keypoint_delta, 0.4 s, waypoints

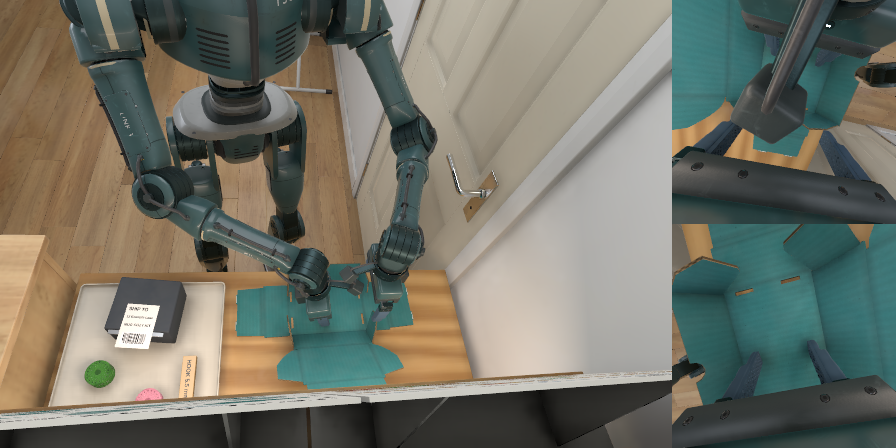R 110 859 332, 26 97 3, 11 0 -99, 64. L 211 782 344, 1 100 0, -10 1 99, 104. Base. Camera 875, 14 83 54, 99 -16 0

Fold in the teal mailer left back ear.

R501505502498500499498500499 L504504498496500505501501497 B500500500
